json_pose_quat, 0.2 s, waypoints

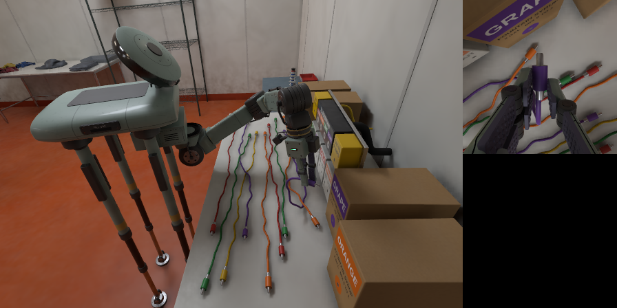R 578 -408 205, 16 -17 -97, -73 -68 0, 16. Base. Camera 302 -917 682, 9 82 -56, 98 -16 -8
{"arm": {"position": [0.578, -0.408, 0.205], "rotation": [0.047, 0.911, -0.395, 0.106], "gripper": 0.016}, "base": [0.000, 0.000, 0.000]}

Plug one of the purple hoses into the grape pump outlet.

{"arm": {"position": [0.598, -0.356, 0.197], "rotation": [0.034, 0.940, -0.323, 0.105], "gripper": 0.000}}
